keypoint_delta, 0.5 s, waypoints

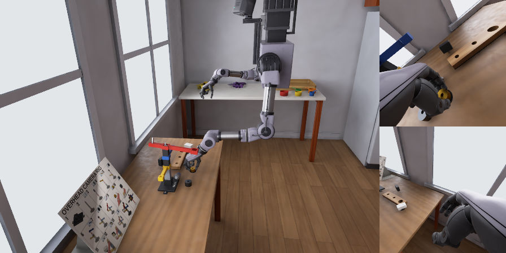R 114 598 2069, -1 88 -47, -100 0 2, 48, tips 15 16 124, 23 78 126, 5 79 125, -11 40 66, -27 38 59. L -19 841 1383, 0 100 -1, 98 0 -18, 21, tips 15 -30 123, 22 -65 125, 5 -68 125, -11 -40 59, -27 -38 54. Base. Camera 897, -2 38 92, 100 5 0

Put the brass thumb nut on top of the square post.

R501500500503500499494500501t500500500i501500500r500500499l500500500 L500486500486500503515500497t502479493i499511496m500513496r500498497l500499497 B500500500
